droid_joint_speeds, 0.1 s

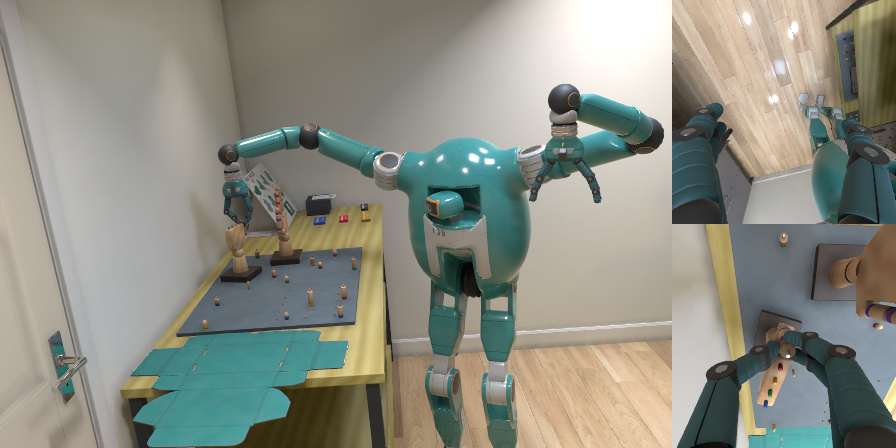R joints 66 122 -79 67 120 -86 -155, 214 -739 1053, -3 2 -100, -43 90 3, 5, tips 0 -12 144, 12 8 146, -12 14 146. L joints 95 92 -50 107 -65 112 -45, 368 348 1177, 0 0 -100, 0 -100 0, 126, tips 0 75 145, 12 -74 147, -12 -74 147. Torso joints 476. Base. Camera 1920 511 1560, -86 -44 -26, -43 90 -11

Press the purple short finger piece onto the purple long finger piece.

[0.00, -0.01, 0.00, 0.00, 0.00, 0.00, 0.00, 0.93, 0.000, -0.016, 0.002, 0.000, 0.015, 0.003, 0.000, 0.011, 0.002, 0.00, -0.01, 0.00, -0.01, -0.01, 0.00, 0.00, 0.00, 0.000, 0.000, 0.000, 0.000, 0.000, 0.000, 0.000, 0.000, 0.000, 0.001, 0.000, 0.000, 0.00]
